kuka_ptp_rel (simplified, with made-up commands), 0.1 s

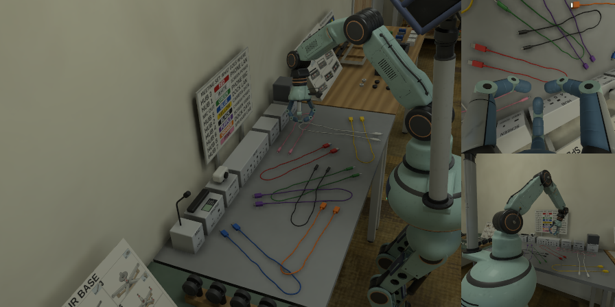R joints 22 34 90 19 67 -77, 468 -124 990, -13 34 -93, 72 68 14, 24, tips 0 -21 133, 17 10 132, -17 10 132. Torso joints 303. Base. Camera -65 1486 1977, 40 -73 -55, -90 -42 -9

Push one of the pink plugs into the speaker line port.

PTP_REL {A1 0.69, A2 1.89, A3 -1.09, A4 0.79, A5 -0.83, A6 0.10}
GRIP(25.0)
